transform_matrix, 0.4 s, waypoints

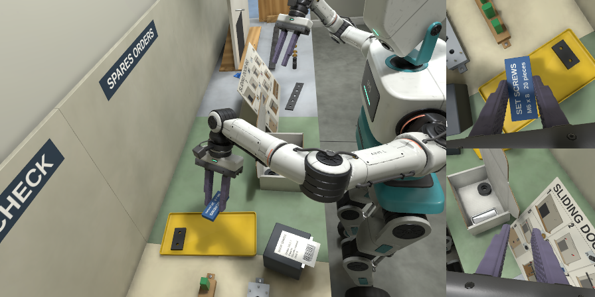R 418 -264 322, 35 52 -78, 83 -56 0, 34. L 582 320 187, 15 38 -91, 94 -35 1, 38. Base. Camera 372 793 891, 22 -69 -69, -97 -18 -14
right matrix: 0.433 0.832 0.347 0.418 0.652 -0.555 0.516 -0.264 0.622 0.003 -0.783 0.322; gripper: 0.034
left matrix: 0.312 0.938 0.150 0.582 0.857 -0.346 0.381 0.320 0.410 0.009 -0.912 0.187; gripper: 0.038
base: 0.000 0.000 0.000

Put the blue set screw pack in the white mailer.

right matrix: 0.433 0.831 0.348 0.418 0.652 -0.556 0.515 -0.264 0.622 0.004 -0.783 0.322
left matrix: 0.649 0.706 0.284 0.480 0.644 -0.708 0.290 0.261 0.406 -0.005 -0.914 0.255; gripper: 0.035
